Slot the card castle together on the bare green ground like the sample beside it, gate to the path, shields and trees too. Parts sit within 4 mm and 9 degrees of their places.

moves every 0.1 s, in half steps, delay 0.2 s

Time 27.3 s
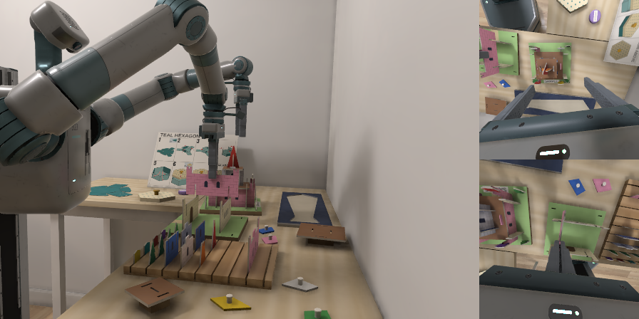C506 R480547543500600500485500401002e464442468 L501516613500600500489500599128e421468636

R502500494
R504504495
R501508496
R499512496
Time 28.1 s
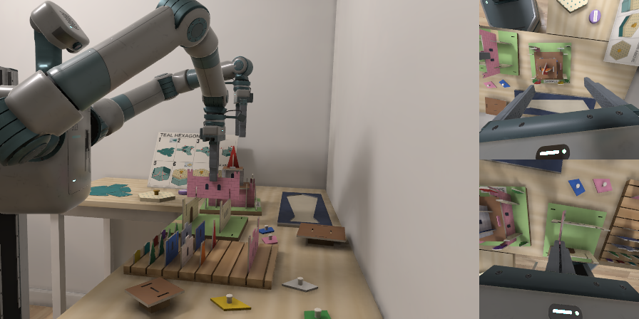C506 R481550543500600500485500401002e465444468 L501516613500600500489500599128e421468636

R499514497e513518504
R498512499e516520503
R498512499e516520503
R499512497e512518502
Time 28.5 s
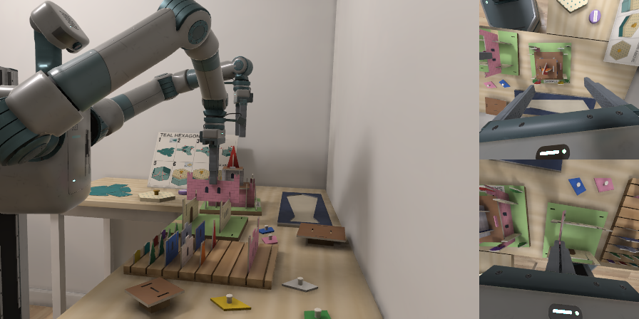C506 R481553543500600500485500401002e466445469 L501516613500600500489500599128e421468636

R497512497e511518504
R497512497e511518504
R499512497e511516504
R499512497e513518504
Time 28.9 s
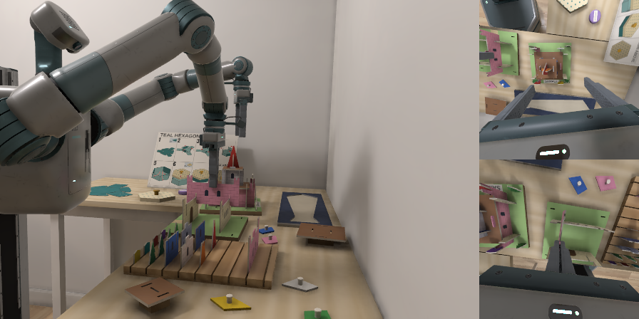C506 R481555543500600500485500401002e468447468 L501516613500600500489500599128e421468636

R499512497e513518504
R499512497e511518504
R499514497e511518504
R499514497e511520504
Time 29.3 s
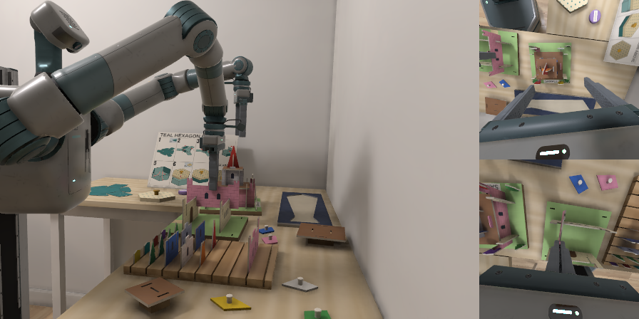C506 R481557543500600500485500401002e470449468 L501516613500600500489500599128e421467636

R499512497e511520504
R499512497e512520502
R498512499e514520502
R496512499e514520502
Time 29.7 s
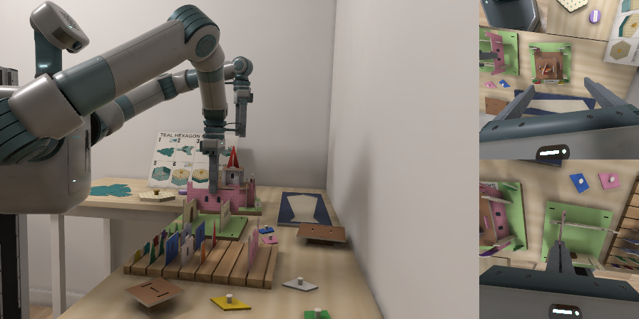C506 R481560543500600500485500401002e471452468 L501516613500600500489500599128e421468636

R498512499e511520504
R499512497
R499512497
R497512497
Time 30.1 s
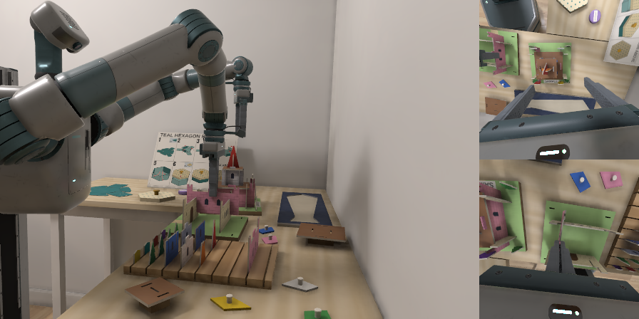C506 R481563543500600500485500401002e473454468 L501516613500600500489500599128e421468636

R497514497
R499514497
R499514497
R498512499
